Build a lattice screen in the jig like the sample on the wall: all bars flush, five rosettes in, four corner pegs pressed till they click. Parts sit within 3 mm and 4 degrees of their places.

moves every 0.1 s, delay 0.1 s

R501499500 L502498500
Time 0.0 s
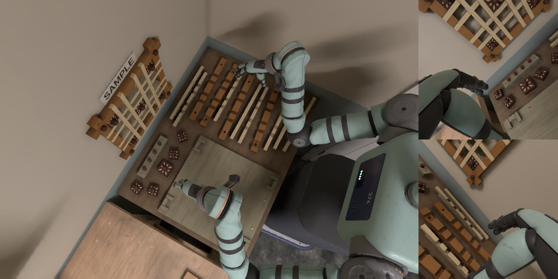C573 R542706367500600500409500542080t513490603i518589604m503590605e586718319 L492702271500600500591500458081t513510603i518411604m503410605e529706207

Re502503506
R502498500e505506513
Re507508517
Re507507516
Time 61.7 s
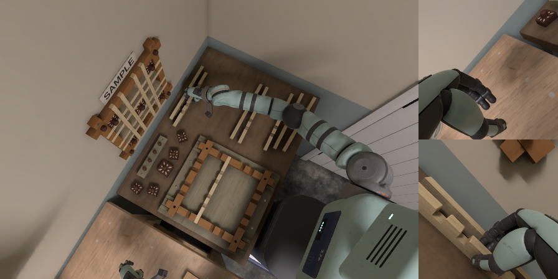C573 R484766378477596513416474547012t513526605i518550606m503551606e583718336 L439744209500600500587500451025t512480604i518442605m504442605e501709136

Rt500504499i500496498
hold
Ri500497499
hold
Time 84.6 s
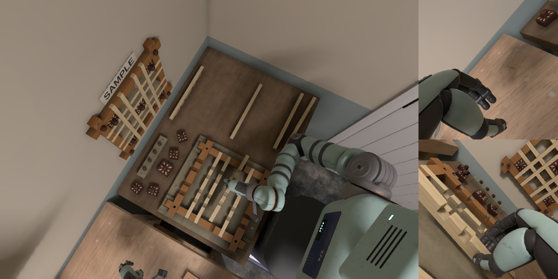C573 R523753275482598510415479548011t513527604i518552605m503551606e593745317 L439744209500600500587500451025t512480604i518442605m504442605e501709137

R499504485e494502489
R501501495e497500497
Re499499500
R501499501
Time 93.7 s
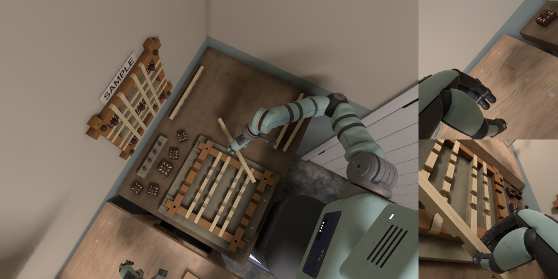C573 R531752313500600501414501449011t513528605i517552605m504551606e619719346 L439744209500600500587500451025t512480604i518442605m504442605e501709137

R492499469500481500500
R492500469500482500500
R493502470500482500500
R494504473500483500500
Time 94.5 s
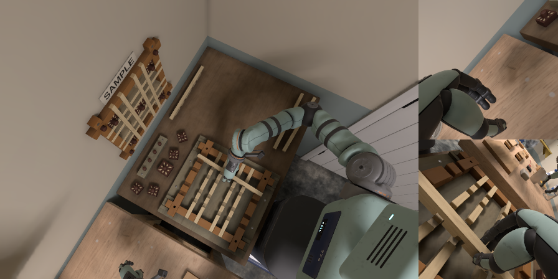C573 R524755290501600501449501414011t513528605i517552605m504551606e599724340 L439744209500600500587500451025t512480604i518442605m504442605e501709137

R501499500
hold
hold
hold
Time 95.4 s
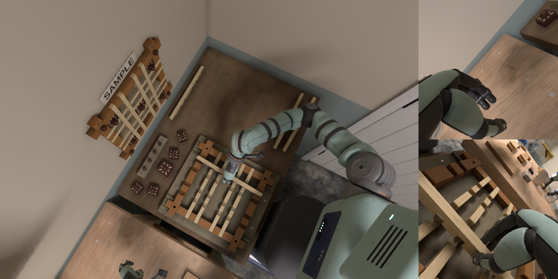C573 R524756289500600501451501413011t513528605i517552605m504551606e599724339 L439744209500600500587500451025t512480604i518442605m504442605e501709137

R502502500501497501500
R503506500502494502500
R503507500501495502500
R502506500
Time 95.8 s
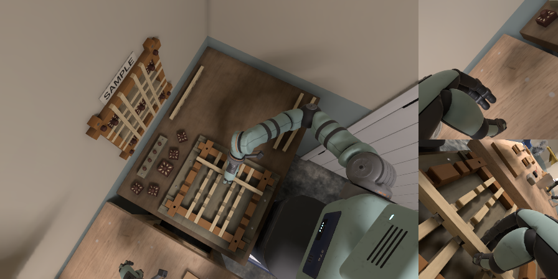C573 R524758289498600503456501410011t513528605i517552605m504551606e599725339 L439744209500600500587500451025t512480604i518442605m504442605e501709137

R501506500
R501506500
hold
R501500500
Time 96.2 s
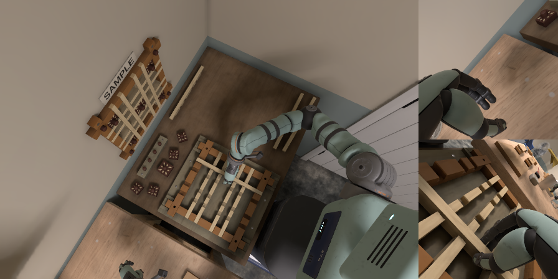C573 R525761289498600502456501410011t513528605i517552605m504551606e600727338 L439744209500600500587500451025t512480604i518442605m504442605e501709137

hold
hold
R501501500t499504499i500498500
R501503500t500508498i500495499m500496499
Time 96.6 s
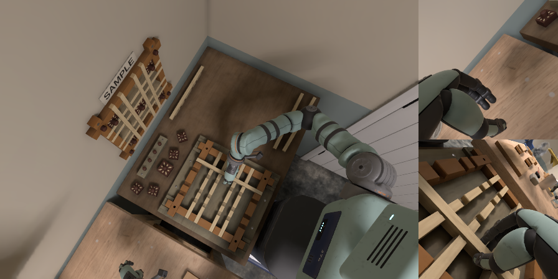C573 R524761289498600502456501410011t513528605i517552605m504551606e600727338 L439744209500600500587500451025t512480604i518442605m504442605e501709137

R501503500t500511496i500493498m500495498
R501501500t500508497i500495498m500497498
Rt500502500i500499500m500499500
Rt500499500i500502500m500501500
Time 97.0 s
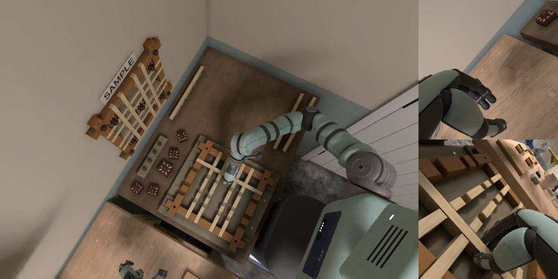C573 R524763289498600502456501410010t512528604i518551605m504551605e600728337 L439744209500600500587500451025t512480604i518442605m504442605e501709137

R502498500t500498500i500502500m500502500
R502496500t500498500i500503500m500503500
R501491500t500497500i500503500m500503500
R501485501500501500500t500496500i500503500m500503500
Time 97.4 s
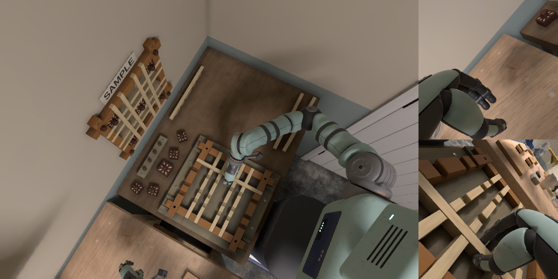C573 R525762289498600502456501410015t512526605i518554605m504553606e600728338 L439744209500600500587500451025t512480604i518442605m504442605e501709137

R506481506500504500500t500497500i500501500
R511478513500507500500
R517482522500512500500
R523488529499517500500e537492513
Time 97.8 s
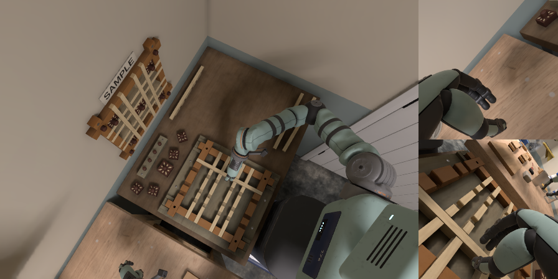C573 R528754293498600503449501414020t512523605i518556605m504556606e602723341 L439744209500600500587500451025t512480604i518442605m504442605e501709137

R526493532499519500500e543494511
R526497532499519500500
R525499532500518500500
R525499531500518500500
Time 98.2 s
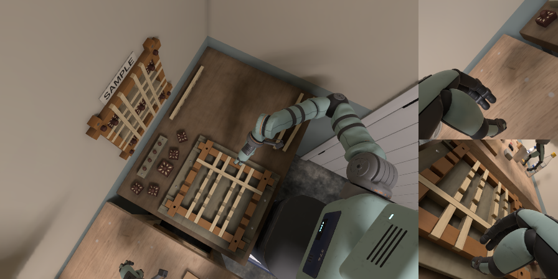C573 R537751305498600502429500430020t512523605i518556605m504556606e621719346 L440744209500600500587500451025t512480604i518442605m504442605e501709136

R525499531499519500500
R525499532499519499500e540486498
R525499532500519499500
R525499532500519500500
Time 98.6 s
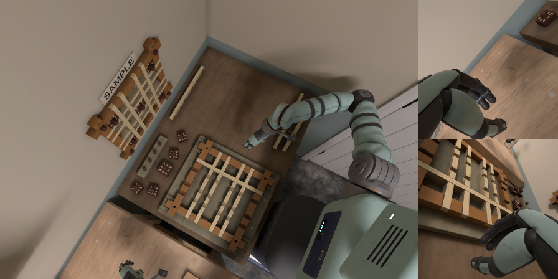C573 R550751321499600501410499456020t512523605i518556605m504556606e640712347 L439744209500600500587500451025t512480604i518442605m504442605e501709137

R525500531500518500500
R526499531500519500500e531483492
R526499531500519500500e530488489
R527499528500519499500
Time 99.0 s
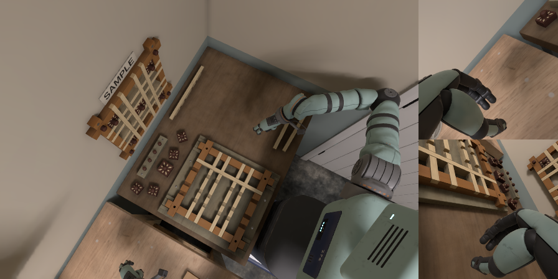C573 R560751333499600501402499481020t512523605i518556605m504556606e656704343 L439744209500600500587500451025t512480604i518442605m504442605e501709137

R532499520500519499500
R537500512500519500500
R539500507500519500500e536503472
R540499505500519499500e534506469
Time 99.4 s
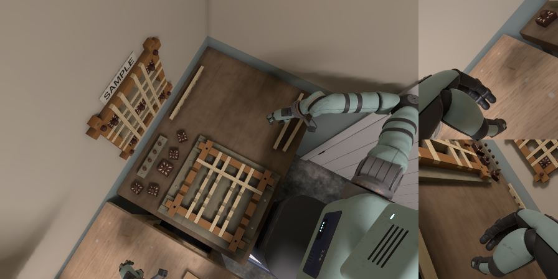C573 R574751343499600500400499509020t512523605i518556605m504556606e670700335 L439744210500600500587500451025t512480604i518442605m504442605e501709137

R541501505500519499500
R541504506500519499500
R541510505500519499500
R538516504500518500500
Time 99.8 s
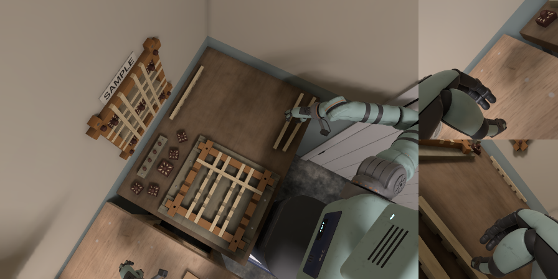C573 R594753345499600500409499541020t512523605i518556605m504556606e685702320 L439744209500600500587500451025t512480604i518442605m504442605e501709137

R527516503500513500500
R515513501500507499500
R507507500500503499500
hold
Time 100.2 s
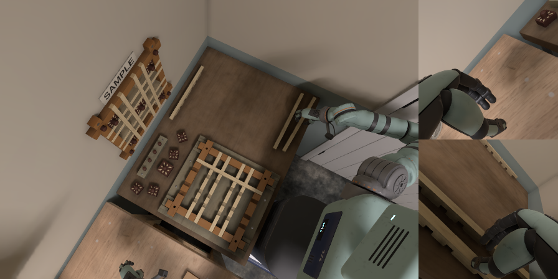C573 R604759346499600500417499555020t512523605i518556605m504556606e691707306 L440744209500600500587500451025t512480604i518442605m504442605e501709137

R501499500
hold
R501500499
R500505499
R499510500
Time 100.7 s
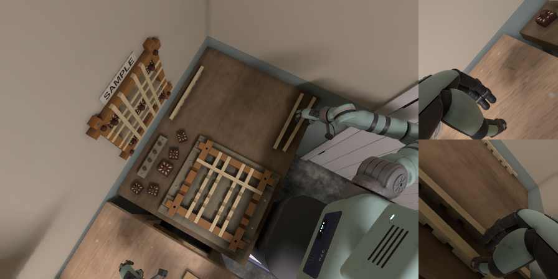C573 R604760347500600500417500556020t512523605i518556605m504556606e691707306 L439744209500600500587500451025t512480604i518442605m504442605e501709137

R499512500
R500511499t501504500i500498501m500496500
R501507499t501506500i500496501m500494500
Ri500495500
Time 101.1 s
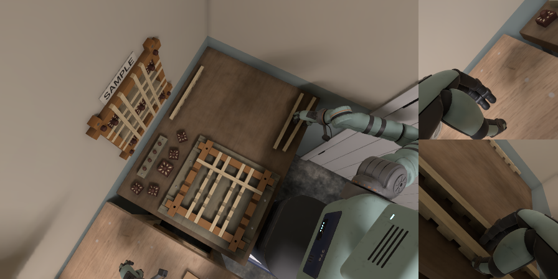C573 R603765347500600500417500556019t512523605i518555605m504555606e690711305 L439744209500600500587500451025t512480604i518442605m504442605e501709137

R501499500t500505500i500493500m500494500
Rt500500499i500493499m500499499
R501499500500500499500t500503499i500498499m500498499
Rt500504499
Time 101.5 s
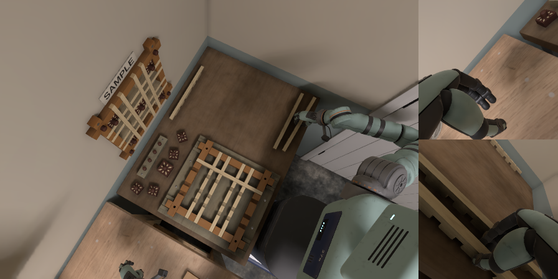C573 R603766347500600500417500556011t513526605i518550606m504550606e690712305 L439744209500600500587500451025t512480604i518442605m504442605e501709137

hold
R501497499
R501492499
R500486499
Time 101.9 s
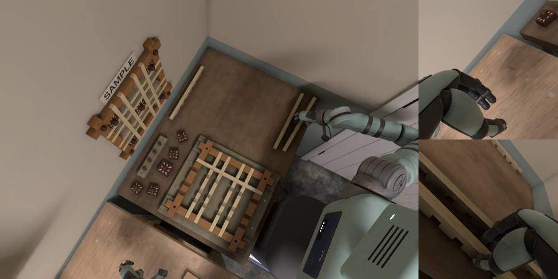C573 R604766347501600500417501556011t513527605i518551605m504550606e690711305 L439744209500600500587500451025t512480604i518442605m504442605e501709137

R495479498500498501500
R489473497500495500500
R475474495500491500500e486489529
R461479493500486500500
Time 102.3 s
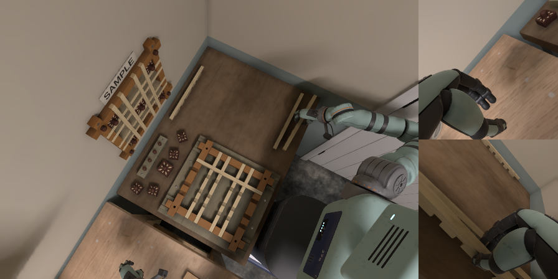C573 R601758346500600500415500553011t513527605i518551605m504550606e690706310 L440744209500600500587500451025t512480604i518442605m504442605e501709137

R452487491500483500500
R448494490500481501500
R448497490500481501500
R449497489500481501500e450500537
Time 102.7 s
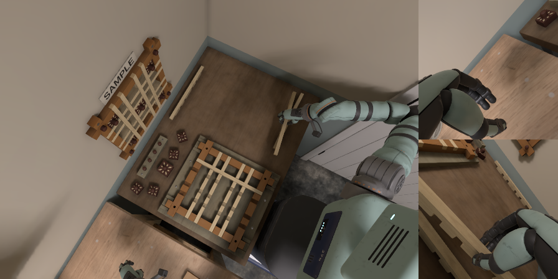C573 R581752343501600500405501531011t513527605i518551605m504550606e676703329 L439744210500600500587500451025t512480604i518442605m504442605e501709137

R449497488500481501500e449508530
R450497486499481501500e448516523
R456498477499480501500e452520515
R463498466500480501500e457521509
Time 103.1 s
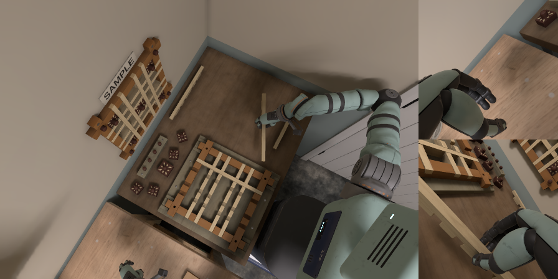C573 R561752339501600501400501506011t513527605i518551605m504550606e654705344 L439744210500600500587500451025t512480604i518442605m504442605e501709137

R470498458500481501500e458522504
R473499453499481501500
R474498451499480501500
R474498451500480501500
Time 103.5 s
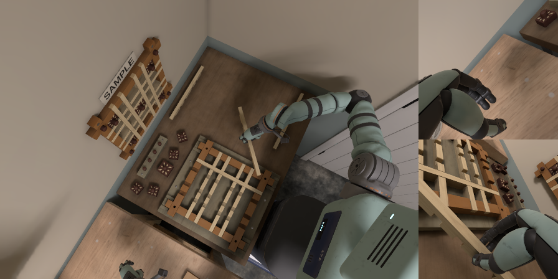C573 R545752325501600501403501477011t513527605i518551605m504550606e635714347 L439744209500600500587500451025t512480604i518442605m504442605e501709137

R474499452500481500500
R475499452499481500500e450517489
R475498451499481501500e451516485
R475498452499481501500e450511483
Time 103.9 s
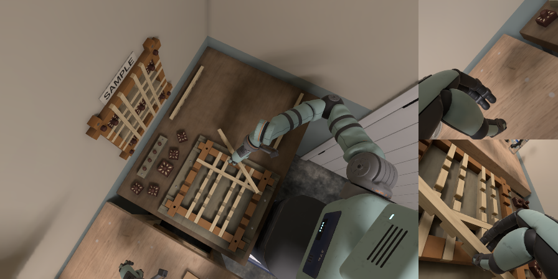C573 R532752304501600501414502450011t513527605i518551605m504550606e614721345 L439744209500600500587500451025t512480604i518442605m504442605e501709137

R475498452500481500500e450508480
R476499453500481500500
R476502454499481501500
R478505457499483501500
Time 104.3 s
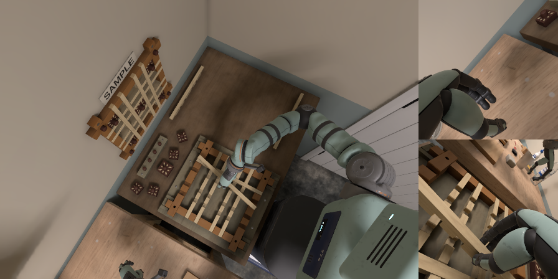C573 R519752280501600501435502424011t513527605i518551605m504550606e592725337 L439744209500600500587500451025t512480604i518442605m504442605e501709137

R485505469500488501500
R492505483500493501500
R497503493
hold
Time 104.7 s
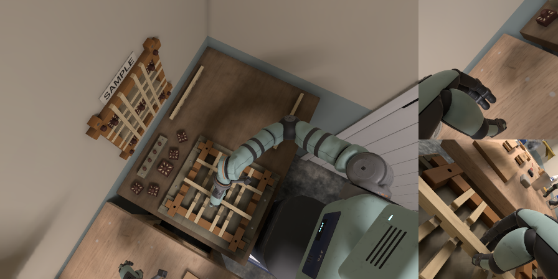C573 R511755266501600501451501413011t513527605i518551605m504550606e579726328 L439744209500600500587500451025t512480604i518442605m504442605e501709137

hold
hold
R503502500500498502500
R504506500501497503500
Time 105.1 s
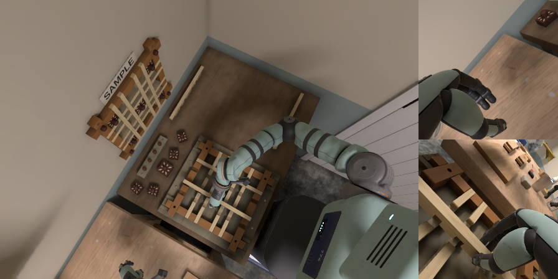C573 R511756266500600501451501413011t513527605i518551605m504550606e579726327 L439744209500600500587500451025t512480604i518442605m504442605e501709137

R503506501501498502500
R502506501
R501506500
R501506500
